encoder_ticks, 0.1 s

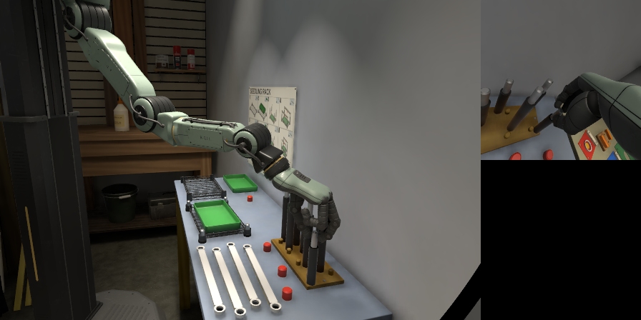R joints 28 42 48 10 -45 -14, 794 -335 146, 13 -4 -99, 94 -32 14, 15, tips 20 40 147, 31 74 149, 8 75 149, -13 49 78. Torso joints 719. Base. Camera 684 -1015 476, -10 97 -23, 99 10 2
2372,2522,2595,2158,1531,1892,15,20,40,147,31,74,149,8,75,149,-13,49,78,719,0,0,2048

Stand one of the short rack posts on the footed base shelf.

2371,2523,2588,2159,1537,1892,20,20,36,149,31,76,150,9,76,150,-13,48,80,719,0,0,2048
